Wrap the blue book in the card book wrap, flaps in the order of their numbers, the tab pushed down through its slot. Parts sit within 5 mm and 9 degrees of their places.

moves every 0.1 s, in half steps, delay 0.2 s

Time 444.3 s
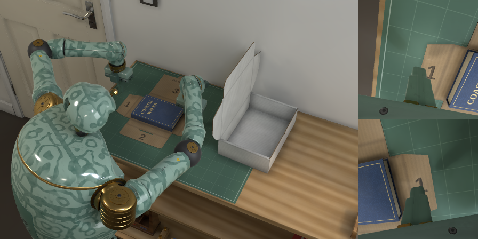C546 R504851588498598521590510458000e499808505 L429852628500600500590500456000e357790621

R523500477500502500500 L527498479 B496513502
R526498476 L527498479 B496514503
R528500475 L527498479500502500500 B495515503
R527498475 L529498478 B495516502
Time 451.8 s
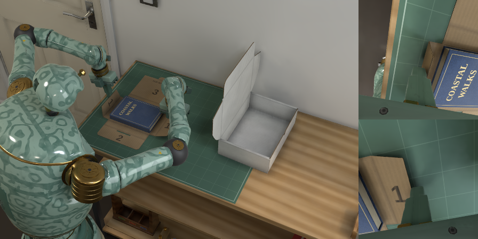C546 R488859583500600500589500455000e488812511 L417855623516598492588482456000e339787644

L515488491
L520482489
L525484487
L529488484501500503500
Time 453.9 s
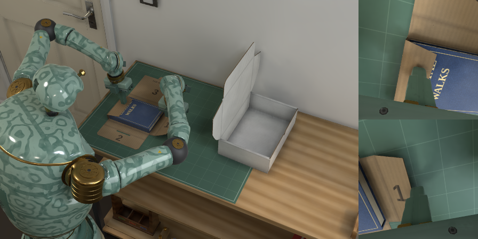C546 R487856583501600500589499454000e488811512 L432857616511599495589488455000e361781644

R469488515508498517500
R468502514513500525500
R467516516516500533500
R476520514517500536500
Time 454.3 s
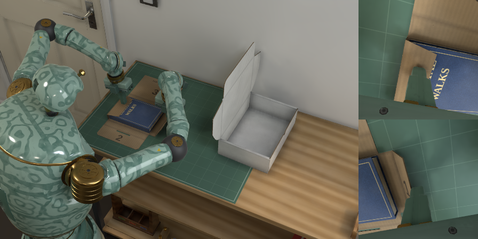C546 R482852585493600504589508455000e488809513 L432857616511599495589488455000e361781644

R485516509516500533500
R486504507515500531500
R483492508514500528500
R477486512512500523500
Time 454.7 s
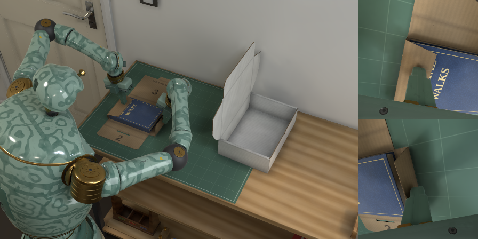C546 R477856588469594516583535457000e488817509 L432857616511599495589488455000e361781644

R473486512509500519500
R469490515510500517500
R469496517510500517500
R469498515508500517500
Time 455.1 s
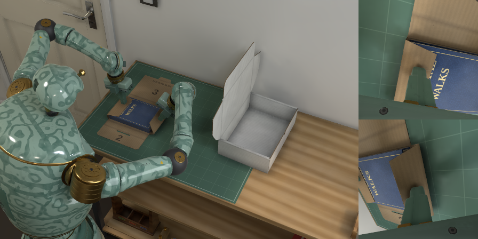C546 R472853590454586523576552461000e487821508 L432857616511599495589488455000e361781644

R475500513508500517500
R477502512508500517500
R483504510508500517500
R489506506507500514500 L498508499
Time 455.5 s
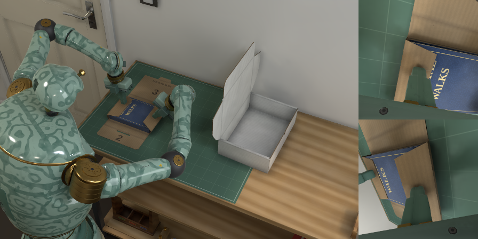C546 R466853593444577529569563465000e486825508 L432857616511599495589488455000e361781644

R495508502504500511500 L498504499
hold
R500504500
hold
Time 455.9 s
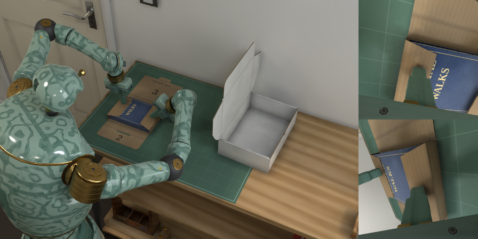C546 R464854594437570532563571468000e484829508 L432857616511599495589488455000e361781644

hold
hold
L515502491499500502540
L529500484497500501540
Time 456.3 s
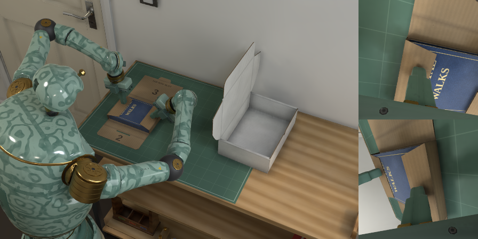C546 R464854594437570532563571468000e484829508 L432857616511599495589488455000e361781644

L535498480497500501540
L535498480497500501540
L538498479496502500540
L537498481496502500525
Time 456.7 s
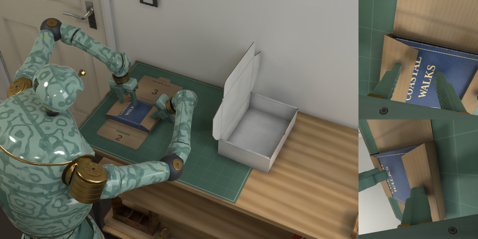C546 R464854594437570532563571468000e484829508 L437856613510599494589489456055e367780643

L537496481
L534496482498500499500
L523504488497500507500
L509510495495502517500
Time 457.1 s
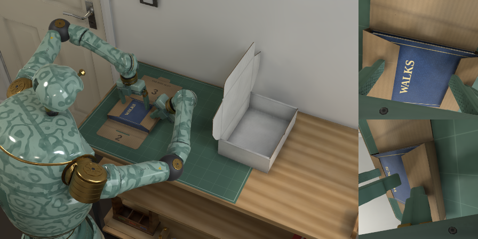C546 R464854594437571532563571468000e484829508 L445855609508599492589489455106e376779640

L503512499494502519500
R499498497501500498500 L500510500495502515500
R493486486500498489500 L500508500497502507500
R486472472500496480500
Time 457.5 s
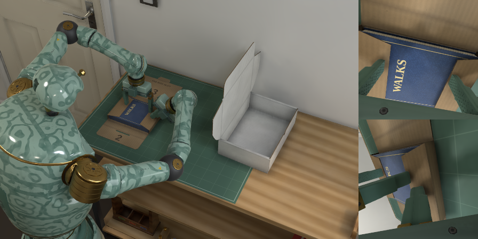C546 R464854594437571532563571468000e484829508 L448857608496599489589499455106e384780637

R477476463508492477500
R471490463517488477500
R469500467520486478500e504528462
R468500468522484479500e498530466
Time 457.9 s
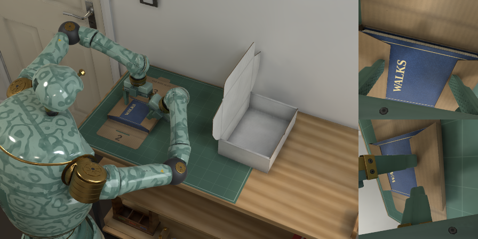C546 R460850588446578533574562473000e487828503 L448857608493599488589501455106e386780637

R468502468522484481500e498530466
R470502469522486481500
R470506474522486479500
R470508480520484478500
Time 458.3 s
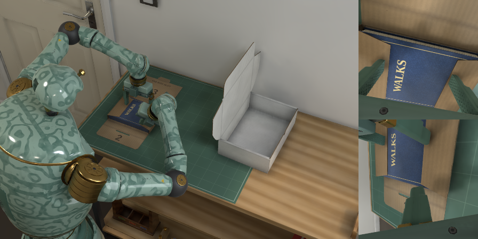C546 R454850581455580540585552492000e488834495 L448857608493599488589501455106e386780637

R472514490519484478500
R471520500519484478500
R473526512519484478500
R476528520519486478500
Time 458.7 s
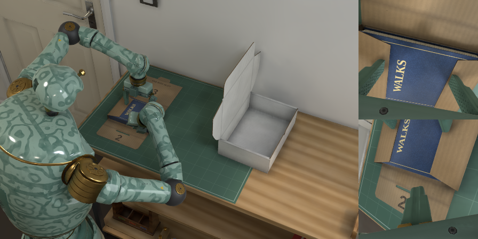C546 R447853578464580548593536509000e486840489 L448857608493599488589501455106e386780637

R481524518514490482500
R485516513510494487500e478522506
R494510513505496493500e483514508
R498506514
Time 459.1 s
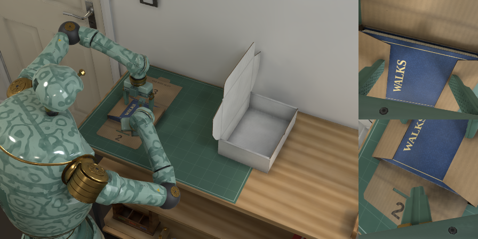C546 R443858582471579555596520521000e481846490 L448857608493599488589501455106e386780637

R502504514
R502502510
R502500505
R503498503
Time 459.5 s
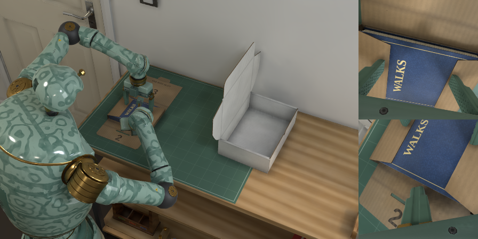C546 R442860584472578555596519523000e478848492 L448857608493599488589501455106e386780637

hold
hold
hold
L497504501498500499497
L495504502
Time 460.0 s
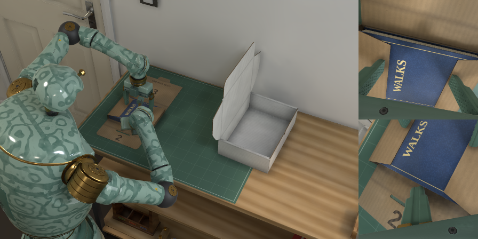C546 R443860585472579555596519523000e478848493 L448857608493599488589501455106e386780637

R501500503 L494504504
L492506503
R501500503 L492506503
R502500505
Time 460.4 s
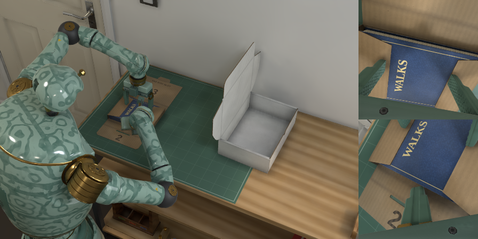C546 R443860585472578555596519523000e478848493 L447857608493599488589501455103e385780637

R502500505 L495506502
R502500505
hold
hold
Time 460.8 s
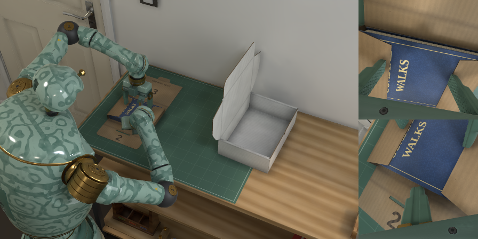C546 R443860586472579555596519523000e478847493 L447857608493599488589501454103e385780637

hold
R514496473
R531492444
R555494435
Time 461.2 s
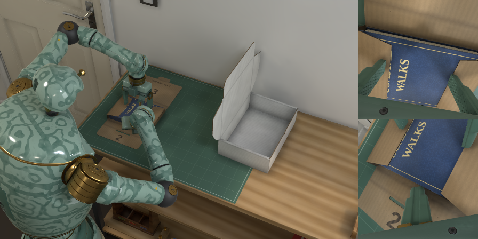C546 R443860585471578555596519523000e478847493 L446857608493599488589501454103e385780637

R576500446e523492429
R589502463
R588502484
R569502531
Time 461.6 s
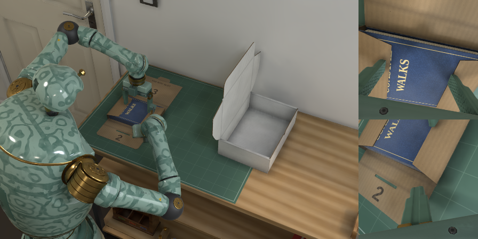C546 R457859573472578555596518523000e484846479 L446857608493599488589501455103e385780637

R547502571
R522500573
R504500554501500498500
R493500530
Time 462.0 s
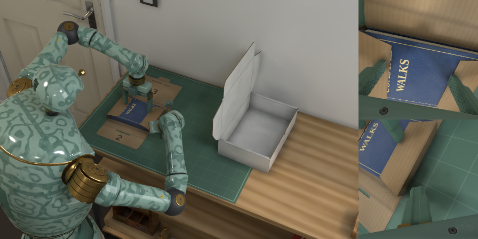C546 R471859581471578555595519523000e486843482 L446857609493599488589501455103e385780637

R489498515
R489498506
R489498504
R489500506
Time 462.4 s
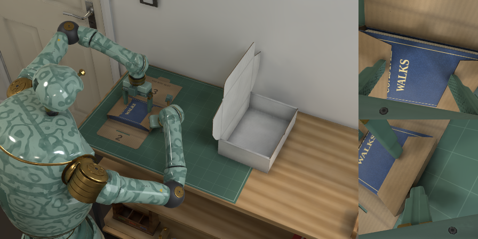C546 R470859587472578555596518523000e484842489 L446857609493599488589501455103e385780637

R489500506
R489500504
L500510500
L500512500
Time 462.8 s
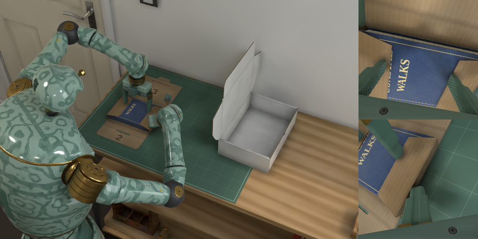C546 R469859587472579555596518522000e484842489 L446857609493599488589501454102e385780637

L498514499
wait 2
R489500506 L498514499498500499495
L497514501500500500500
R486500507
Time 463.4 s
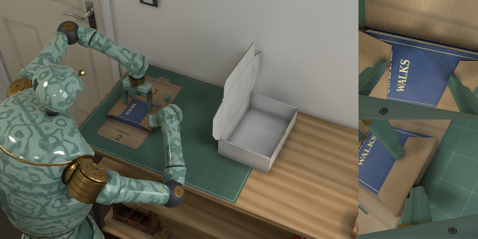C546 R469859587473579555596518522000e484842489 L446857609493599488589501455102e385780637

L495514502
R489500506
R489500506
hold
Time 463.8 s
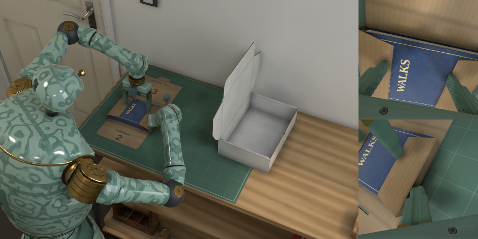C546 R469859587473579555596518522000e484842490 L446857609493599489589501455096e385780637

hold
R499500502
R508500492500498500500e500504496
R513496471495494496500
R514494449493490490500
R502494442489484484500
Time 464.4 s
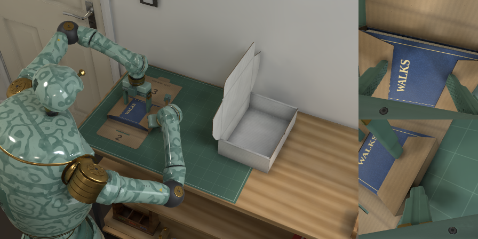C546 R469859587472579555596518523000e484842489 L446857609493599489589501455096e385780637

R484498443486478478500
R474498445485474476500
R473498447484474477500
R471498452483474479500
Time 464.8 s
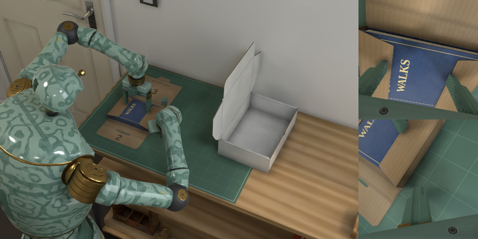C546 R469858575476585546594509533000e489838483 L446857609493599489589501455096e385780637

R467500461482472481500
R465500469481470483500e508472527
R463500475480470485500
R461500479480472487500
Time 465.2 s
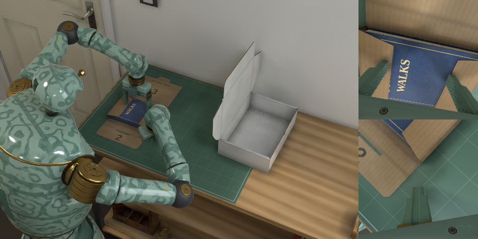C546 R463857565483593532586499550000e492831483 L446857609493599489589501455096e385780637

R461498479482470487500
R463498479482470487500
R462498481482470487500
R462502481482470487500
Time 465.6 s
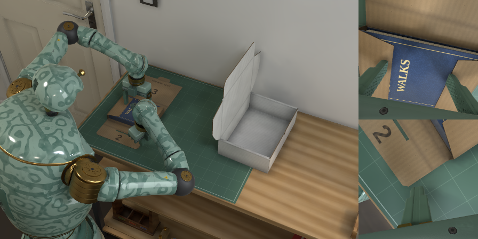C546 R454857559488598515573499568000e493825491 L446857609493599489589501455096e385780637

R467506481484472486500
R477518488489482491500e488498527
R487528494493490495500e488520512
R496526498
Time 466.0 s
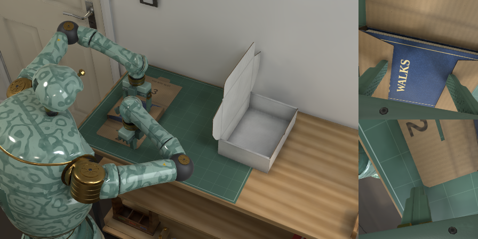C546 R446858555496600500556502583000e492817500 L446857609493599489589501455096e385780637

R500518500
hold
hold
hold
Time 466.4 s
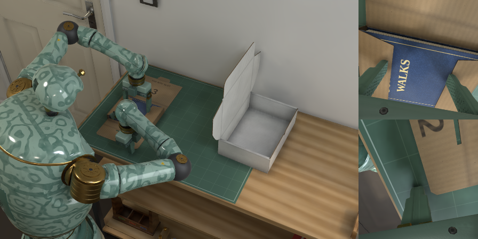C546 R445863554499600497553503585000e491821502 L446857609493599489589501455097e385780637

R499504502
R499508502
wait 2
R501508503
R503506508 L497516501
R504506511
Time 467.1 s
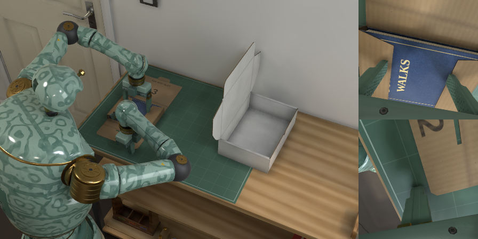C546 R445863554499600497553503585000e491821501 L446857609493599489589501454097e385780637

R500500500 L499500502
hold
L497502501
hold
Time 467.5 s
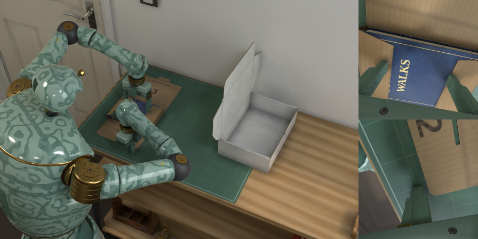C546 R445863555499600497553503585000e491821502 L446857609493599489589501454097e385780637

hold
hold
L495514498499500502500
R500502500 L493522497
R502502505 L493524497
